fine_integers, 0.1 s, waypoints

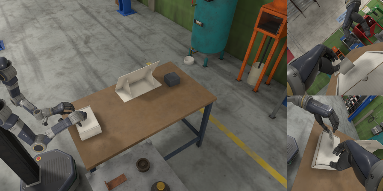R 478 -162 980, 1 7 -100, 15 99 7, 30, tips 15 25 125, 21 69 126, 4 70 126, -12 70 122, -27 72 109. L 432 -20 976, 81 2 -59, -59 13 -80, 19, tips 15 -29 124, 21 -63 125, 4 -64 125, -12 -64 121, -27 -66 110. Base. Camera 616 -1258 2186, 22 68 -69, 94 -34 -4
47788,-16204,98011,2383,31232,1075,3010,1484,2454,12493,2078,6941,12561,418,6987,12562,-1247,6964,12160,-2749,7209,10916,43182,-2030,97649,-15315,17312,-7545,1884,1473,-2940,12449,2087,-6291,12512,407,-6358,12517,-1222,-6385,12149,-2731,-6584,10952,0,0,0

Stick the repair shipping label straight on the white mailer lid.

47741,-16171,97977,2534,31288,1246,3032,1467,2461,12495,2073,6878,12565,422,6998,12493,-1249,6981,12157,-2723,7142,10961,44487,-2863,96976,-15493,17533,-7506,1809,1486,-2945,12458,2085,-6296,12510,408,-6322,12518,-1219,-6328,12156,-2734,-6596,10943,3,-53,8
